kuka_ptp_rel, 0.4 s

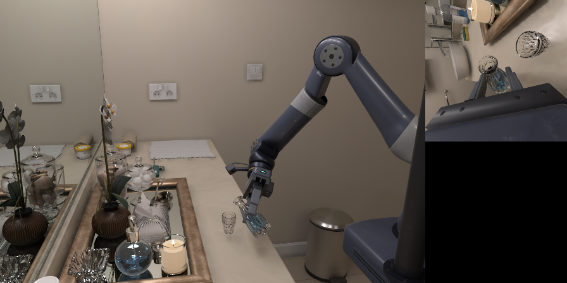R joints -47 51 91 57 73 109, 204 415 919, -73 39 -56, 62 6 -78, 43. Torso joints 518. Camera -607 652 1363, 95 -16 -28, -16 -99 1

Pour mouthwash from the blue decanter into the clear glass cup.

PTP_REL {A1 0.39, A2 5.47, A3 -6.01, A4 -1.22, A5 5.87, A6 6.73}
GRIP(33.3)
